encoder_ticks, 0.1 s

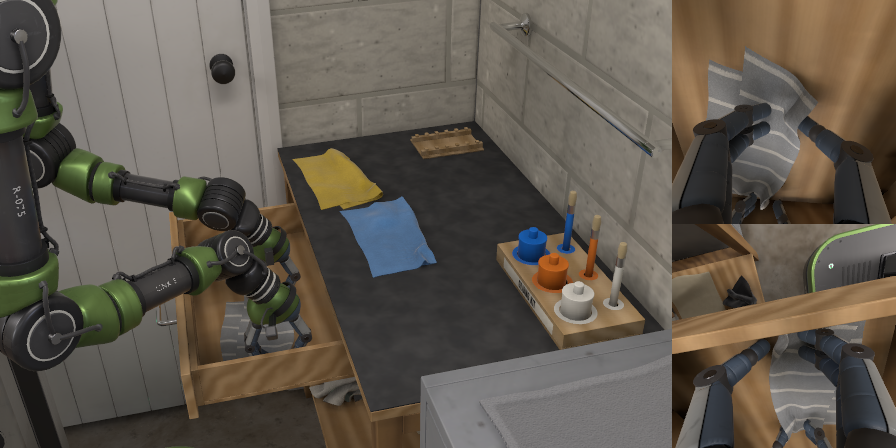R joints -38 -14 96 -33 -56 -123, 373 -52 719, 0 0 -100, -99 11 0, 30, tips 0 -24 146, 12 23 147, -12 23 146. L joints -23 -18 99 -22 -46 -145, 386 124 720, 0 0 -100, 100 3 0, 28, tips 0 23 145, 12 -22 146, -12 -22 146. Torso joints 658. Base. Camera 277 -1118 1649, 17 83 -53, 97 -22 -5
1610,1893,3136,1671,1412,651,30,0,-24,146,12,23,147,-12,23,146,1786,1846,3177,1800,1521,398,28,0,23,145,12,-22,146,-12,-22,146,658,0,0,2048

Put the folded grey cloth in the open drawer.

1585,1869,3175,1667,1386,666,31,0,-25,145,12,24,147,-12,23,146,1781,1831,3207,1801,1504,396,30,0,23,146,12,-23,146,-12,-23,146,658,0,0,2048
